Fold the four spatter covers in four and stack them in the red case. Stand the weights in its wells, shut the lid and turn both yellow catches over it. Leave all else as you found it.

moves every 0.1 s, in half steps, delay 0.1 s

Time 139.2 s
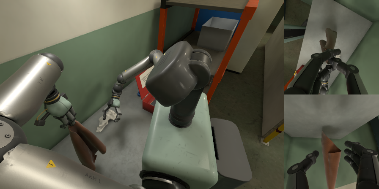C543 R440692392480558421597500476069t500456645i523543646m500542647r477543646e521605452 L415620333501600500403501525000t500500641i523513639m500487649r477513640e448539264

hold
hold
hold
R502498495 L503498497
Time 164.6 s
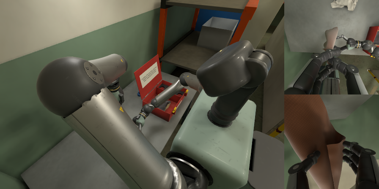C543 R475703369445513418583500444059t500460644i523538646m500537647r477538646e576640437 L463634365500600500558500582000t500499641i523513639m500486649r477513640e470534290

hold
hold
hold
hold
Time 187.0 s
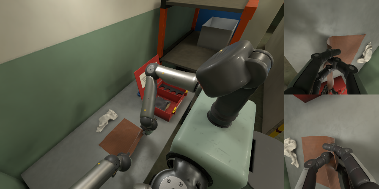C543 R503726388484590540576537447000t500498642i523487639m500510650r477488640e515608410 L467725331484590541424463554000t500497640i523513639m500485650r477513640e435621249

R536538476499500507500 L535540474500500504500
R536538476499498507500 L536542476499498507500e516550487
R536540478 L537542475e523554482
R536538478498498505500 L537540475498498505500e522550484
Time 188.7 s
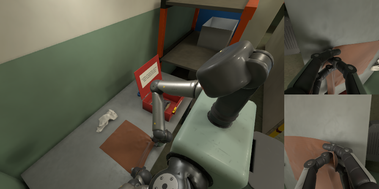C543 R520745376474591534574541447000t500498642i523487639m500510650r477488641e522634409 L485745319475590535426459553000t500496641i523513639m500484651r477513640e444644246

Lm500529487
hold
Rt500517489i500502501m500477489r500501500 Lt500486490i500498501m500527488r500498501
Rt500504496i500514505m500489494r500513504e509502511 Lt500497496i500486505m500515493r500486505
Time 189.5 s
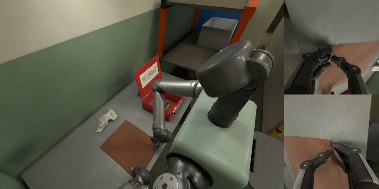C543 R520745376474591532574540447020t500481644i523515646m500518647r477515646e526636413 L485745319475591533425460553022t500518645i523485646m500478647r477485646e445645246

R503496497497498499500t500492501m500507500e519502520 Lt500510499i500489500m500496499
R501496497497498499500e518500521 L504496498496500502500t500503499i500493500m500499500r500493500
R502496499496498502500e519500520
R502496499i500501500e521504519 L504498498497500499500
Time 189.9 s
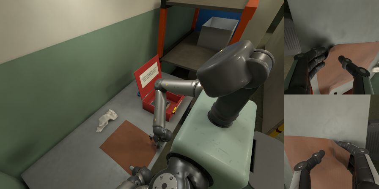C543 R520744376474592530575539447035t500473645i523525647m500525646r477525647e531636417 L485744318475592531425461554035t500527645i523475646m500474646r477475646e445646245

R504496498496500502500e522502517 L502498499497498499500
Re520502517 L502496499
R504496498497500499500e520502516 L504498498498500501500
R502496499497498499500e519502514 L504498498496500502500
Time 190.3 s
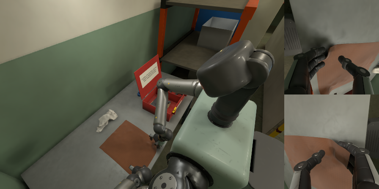C543 R520744376474592528575538446035t500473645i523525647m500525646r477525647e535637420 L485744318475592530425462554035t500527644i523475646m500475646r477475646e446646244

R502498499e515504511
hold
hold
hold
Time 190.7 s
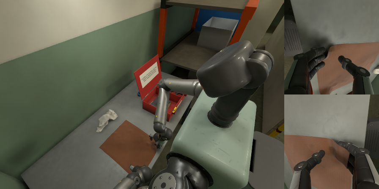C543 R520744376474593527576537446035t500473645i523525647m500525646r477525647e537638422 L485744318474592529425462554035t500527644i523475646m500475646r477475646e447647244

hold
hold
R503500503 L503500501
hold
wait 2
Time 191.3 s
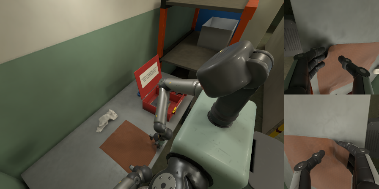C543 R520744376474593527576537446035t500473645i523525647m500525646r477525647e537638422 L485744318474592529425462554035t500527644i523475646m500475646r477475646e447648244

R510500493497500497500t500498500i500503500m500502500r500502500e511500511 L511502495496500495500t500504500i500496500m500497500r500496500
R519502490491500493500t500495500i500505500m500505500r500505500e526496521 L516504491490498491500t500505500i500494500m500495500r500495500
R527504486486498488500i500505500e539496531 L519504483485498489500
R532504484483498486500e549500533 L524504479482498488500
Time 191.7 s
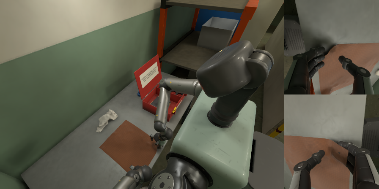C543 R523745375477595523577532445040t500471645i523528647m500528647r477528647e542638426 L487745317479595524423469555041t500530645i523471646m500472646r477472646e451653242

R536502482480498484500e555502533 L526504478479498485500e538552517
R538496482478498483500e548494532 L527500477477498482500e530546535
R529478487480498483500 L521482482480498483500e502520551
R517458493487498484500 L509460492485498485500e470484563
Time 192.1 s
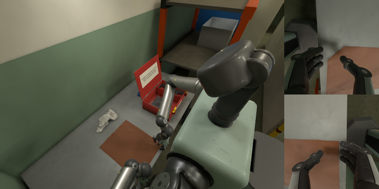C543 R531745371489599508581513442045t500468645i523530647m500530647r477530647e551636432 L494745312491599509419487558045t500532645i523469646m500470646r477470646e456660247

R500450504493500488500 L494450502489500489500e451456564
R484450513497500493500 L481450510493502494500e448442561
R479452518498500496500 L476450519494502496500e449438554
R477452518498500496500 L474450522e452432551
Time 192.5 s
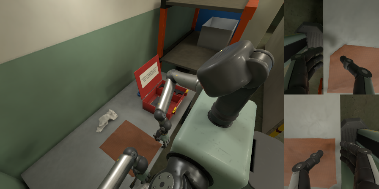C543 R529734372496600502581504442045t500468645i523530647m500530647r477530647e550628435 L491734313497600503419496558045t500532645i523469646m500470646r477470646e446649259

R477452516498500496500 L476450521497500497500e458428544
R477450516498500496500 L474450522e462426538
R476452519e495452509 L474452522497500497500e467426534
R472454521499500498500e495452509 L473454523e472424531
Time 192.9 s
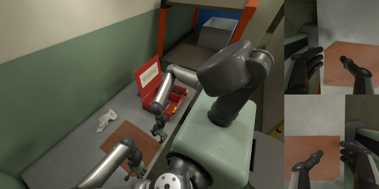C543 R524723376499600501581501442045t500468645i523530647m500530647r477530647e549618437 L485724319499600501418498558045t500532645i523469646m500470646r477470646e437634268

R468462522499500498500e499460507 L468462527e475422528
R463470526 L463470531499500498500e481424526
R459474531 L461474532e487428525
R457474531 L459474532e490432524
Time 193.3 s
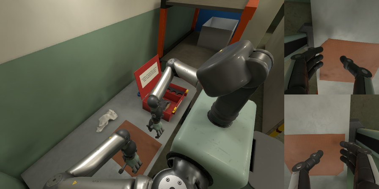C543 R516716382500600500581500442045t500468645i523530647m500530647r477530647e549611438 L477716325500600500418500558045t500532645i523469646m500470646r477470646e433617274

R459474531 L459472532e493436520
R459474531 L459474532e497456512
R457474531 L459474531e499470509
R458474529 L459474532e499476509
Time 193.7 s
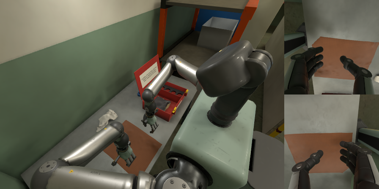C543 R506710389500600500581500442045t500468645i523530647m500530647r477530647e549606439 L468711332501600500418500558045t500532645i523469646m500470646r477470646e432607277

R460474528 L461474532e501484506
R463476526 L464476528e501484506
R472482521 L473482523e501486508
R480488515 L480486515
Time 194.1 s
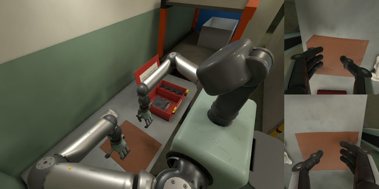C543 R498705395500600500581500442045t500468645i523530647m500530647r477530647e548602438 L459706339501600500418500558045t500532645i523469646m500470646r477470646e432603279

R486488508 L489488509
hold
hold
hold
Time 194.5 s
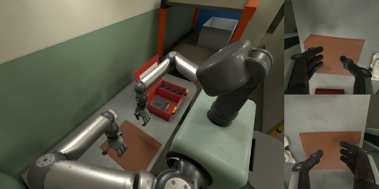C543 R495704397499600500581500442045t500468645i523530647m500530647r477530647e548601438 L457704341501600500418500558045t500532645i523469646m500470646r477470646e432602279

R502502499 L502502499
R502514499e497514499 L502512499e500514504
R502530499e497532499 L501530497e499532503
R502542499e497546499 L501542497e499546503
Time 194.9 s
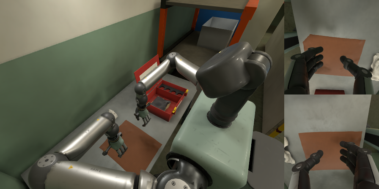C543 R495708397499600500581500442045t500468645i523530647m500530647r477530647e548605438 L457708341500600500418500558045t500532645i523469646m500470646r477470646e432606279

R502550499e497550499 L500550500e501552502
R502546499e497546497 L502548499e500546504
R501540497e497542499 L502540499e500540504
R503538497e497542499 L504538498e500544500
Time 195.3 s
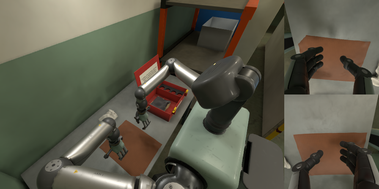C543 R495718397499600500581500442045t500468645i523530647m500530647r477530647e548615438 L457718341500600500418500558045t500532645i523469646m500470646r477470646e433616280

R504532498e499538498 L502532499e499540503
R502518499e500526500 L501518497e499524503
R502504499 Le500508500
hold
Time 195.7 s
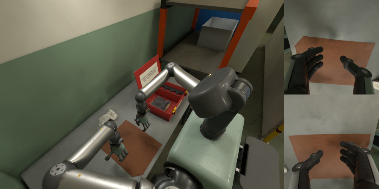C543 R495723397499600500581500442045t500468645i523530647m500530647r477530647e548620438 L457723341500600500418500558045t500532645i523469646m500470646r477470646e432621279

hold
hold
Lt500501500m500499500r500499500
R499506498t500497500i500503500m500503500r500503500 L500506500t500505500i500496500m500496500r500495500
R497514499t500494500i500506500m500506500r500506500 L498514501500502500500t500506500i500495500m500494500r500494500
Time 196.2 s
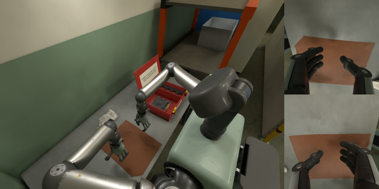C543 R495723397499600500581500442045t500468645i523530647m500530647r477530647e548620438 L457723341500600500418500558045t500532645i523469646m500469646r477470646e432621279

R496522500499502498500 L498522501m500495500
R494528501 L497528503500502500500
R491534499499502498500 L497532503497502499500
R493536499 L497534503
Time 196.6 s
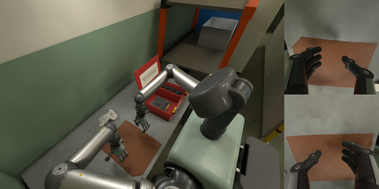C543 R494728397501600499581499441055t500463645i523536647m500536647r477536647e545624437 L456729342501600500419501559055t500537644i523465646m500464646r477464646e433625281

R496536500 L498536501500502500500
R496536500500500500500 L498536501
R497536497 L498536501
R499536498 L500536500
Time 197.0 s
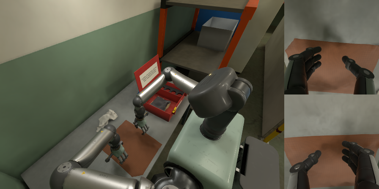C543 R492737398501600499581498441056t500462645i523536647m500536647r477536647e543629435 L455737342501600499420502560056t500537644i523465646m500464646r477464646e434630283

R502534499500502500500 L502534499
R502532499 L502532499500500500500
R501524497 L502524499
R501518497 L502518499
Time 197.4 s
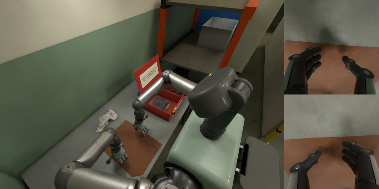C543 R492744398502600499580498440056t500462645i523536647m500536647r477536647e542634434 L455744343501600499420502560056t500538644i523465646m500464646r477464646e435634284

hold
hold
R502498499 L502498499
hold
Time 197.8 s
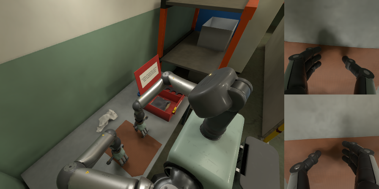C543 R492746397501600499580498440056t500462645i523536647m500536647r477536647e542635434 L455746343501600499420502560056t500538644i523465646m500464646r477464646e435635284

hold
R502500499 L501502497
R502504499 L501504497
R501506497 L502506499
R501504497 L502506499
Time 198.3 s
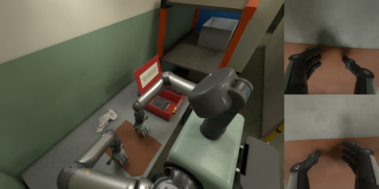C543 R492747397501600499580498440056t500462645i523536647m500536647r477536647e542635433 L455747342501600499420502560056t500538644i523465646m500464646r477464646e435636284

R502504499 L502504499
R502506499 L502504499
R502506499 L502504499
R502504499 L502504499
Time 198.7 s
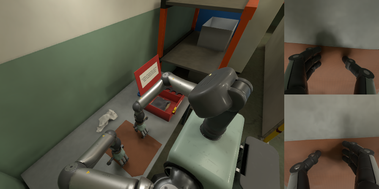C543 R492748397501600499580498440056t500462645i523536647m500536647r477536647e542636433 L455748343501600499420502560056t500537644i523464646m500464646r477464646e435637285

R502506499 L502506499
Rr500500499
L501506497t500500501
hold
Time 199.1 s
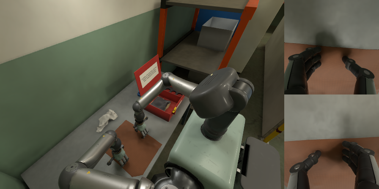C543 R492749397501600499580499440056t500463645i523536647m500536647r477536646e542636433 L455749343501600499420501560056t500537645i523464646m500464646r477464646e435637285

Li500499501
R504504498i500499500 Lt500501501
Lm500500501
Rt500500499
Rt500502499i500498500m500498500r500499500 Lt500499500i500501500m500502500r500501500
R502504499500500500500t500505500i500495500m500495500r500495500 L501506497t500495500i500505500m500505500r500505500
R502504499501500502500 L501504497500500500500
Rm500495500 Li500505500m500505500
Rt500505500i500495500m500495500r500496500 Lt500495500i500505500m500505500r500504500
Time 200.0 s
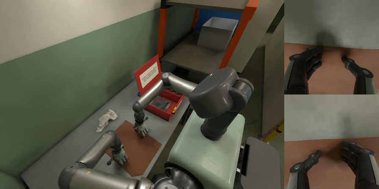C543 R492749397501600499580499440050t500465645i523533646m500533646r477533646e542636433 L455748343500600499420501560050t500535645i523467646m500467647r477468646e435637285

Rt500505500m500495500r500496500 Lt500495500i500505500m500505500r500504500
Rt500505500i500496500m500495500r500496500 Lt500495500i500505500m500505500r500504500
Rt500505500i500496500m500495500r500496500 Lt500495500i500505500m500505500r500504500
Rt500505500i500496500m500496500r500496500 L503506497500500500500t500495500i500505500m500505500r500504500
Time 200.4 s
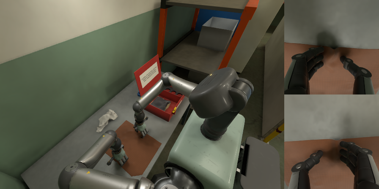C543 R492749397501600499580499440043t500468645i523530646m500529646r477529646e542636433 L455748343500600499420501560043t500531645i523472646m500471647r477471646e435637285

Rt500505500m500496500r500496500 Lt500495500i500505500m500505500r500504500
Rt500505500i500496501m500496501r500496501 L501504497t500495500i500504500m500505500r500504500
Rt500505500i500496501m500496501r500496501 L501504497t500495500i500504500m500505500r500504500
Rt500505500m500496500r500496500 Lt500495500i500504500m500505500r500504500
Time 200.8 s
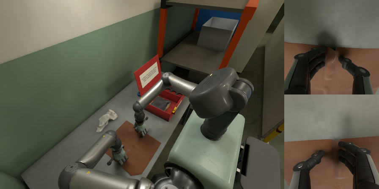C543 R492749397501600499580499440034t500472645i523525646m500524646r477525647e542636433 L455748343500600499420500560032t500526645i523477646m500477646r477476646e435637285

R503506501t500505500i500495500m500495500r500495500 Lt500495500i500504500m500505500r500504500
Rt500505500i500495500m500495500r500494500 L501506497t500495500i500504500m500505500r500504500
Rt500505500m500495500 Lt500496500i500504500m500505500r500504500
Rt500505500i500496500m500495500r500495500 Lt500496500i500504500m500504500r500504500
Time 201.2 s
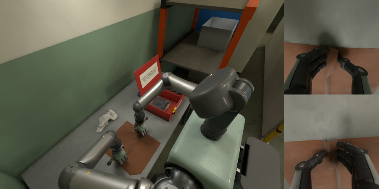C543 R492748397501600499580499440024t500477645i523520646m500519646r477519647e542636433 L455749343500600500420500560022t500521645i523482646m500482646r477481646e435637285

R502504499t500505500i500496500m500495500r500495500 Lt500496500m500504500r500504500
Rt500505500i500496500m500495500r500495500 L503504497i500503501m500504501r500504501
Rt500505500i500496500m500495500r500495500 Lt500497501i500503501m500504501r500504501
R504506498t500505500i500496501m500495500r500495500 Lt500497501i500503501m500504501r500504501
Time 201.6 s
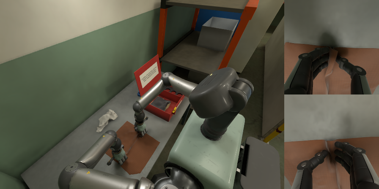C543 R492748397500600500580499440015t500481645i523516646m500514646r477515647e542636433 L455749343500600499420500560014t500518644i523485646m500486646r477485646e435637285

Rt500505500i500496501m500496500r500495500 L501506497t500496500i500504500m500505500r500505500
Rt500505500i500496500m500496500r500495500 Lt500495500i500505500m500506500r500506500
Rt500505500i500496500m500496500r500495500 L501506497t500495500i500505500m500506500r500506500
Rt500505500i500496500m500496500r500495500 Li500504500m500505500r500505500
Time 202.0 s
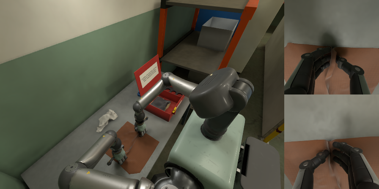C543 R492748397500600500580500440006t500485645i523511646m500509646r477509647e542636433 L455748343500600499420501560004t500514645i523491646m500492647r477491647e435637284

R504504500t500506500i500496501m500495500r500495500 Lt500496500i500504500m500505500r500505500
Ri500496501m500495500r500495500 L501504497t500501500i500504500m500501500r500506500
R504506498t500507499i500496500m500495500r500495500 Li500504501r500506500
Rt500502499i500495500m500499500 Lt500500499i500505500
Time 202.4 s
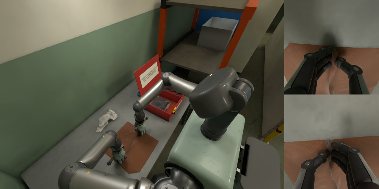C543 R492748397500600500580500440001t500488646i523506647m500506647r477504647e542636433 L455748343500600499420501560002t500513645i523495646m500494647r477496647e435637284

Ri500494500 Lt500496499i500501500m500503499r500502499
R504506498t500507497i500498499m500496498r500497498 Lt500490497i500502498m500506498r500504498
Rt500513495i500497498m500493497r500495497 Lt500485494i500504497m500509496r500506496
Rt500518492i500495497m500490496r500492496 Lt500484493i500505497m500510496r500507496
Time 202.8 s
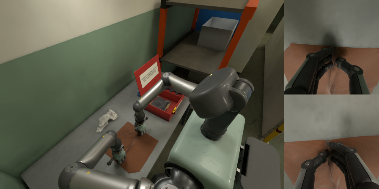C543 R492748397500600500580500440001t500487646i523502646m500506647r477501647e542636433 L455748343500600499420501560001t500512645i523498646m500494647r477499647e435637284

Rt500518492i500495497
hold
hold
hold
R504504500500498500500 L501504497500498500500
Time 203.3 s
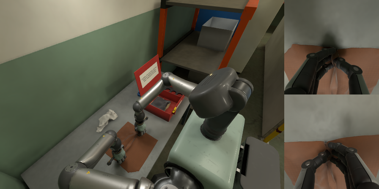C543 R492748397500600500580500440001t500489646i523500645m500507647r477500646e542636433 L455748343500600499420501560000t500511645i523501644m500493647r477502645e435637284

R504502500 L501502497
R504500500502498499500 L501500497503498501500
R504498498502498499500 L501498497503498501500
L500498496500498500500
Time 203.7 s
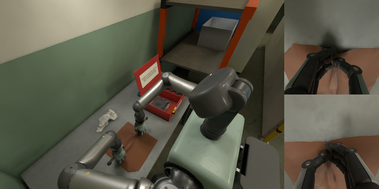C543 R492748397500600500581500442001t500489646i523500644m500507647r477499646e542636433 L455748343500600501419500559000t500510644i523502644m500493647r477502645e435637284

R504500500500498500500
Rt500517492
L502500499
R502498499 L502498499
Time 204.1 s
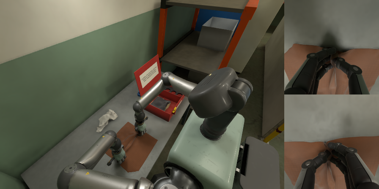C543 R492748397500600500582500442001t500489646i523499644m500507647r477499646e542636433 L455748343500600500419500558000t500510644i523502644m500493647r477502645e435637284

R502490499 L501488497
R502478499 L501476497
R501462502 L501464497
R501452502m500488495 L501456497
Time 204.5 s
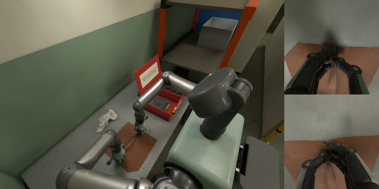C543 R492744398500600500582500442001t500489645i523499644m500508648r477499646e543633434 L455744343500600500419500558000t500510644i523503644m500492648r477502645e434634283

R502446499 L500446496
R503444501500502500500 L501444497
R501442502 L501442497
R501442502 L500442496
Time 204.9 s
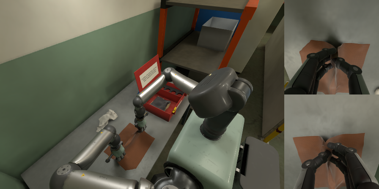C543 R492732398500600500581500442001t500489645i523498644m500508648r477499646e545627436 L455732342500600500419500558000t500510644i523503644m500492648r477502645e433628280

R503442501 L499442498
R503442501 L499442498499500503500e498460501
R501442502e500454500 L499440498e500440504
R501442502e497440497 L499442498e504442505
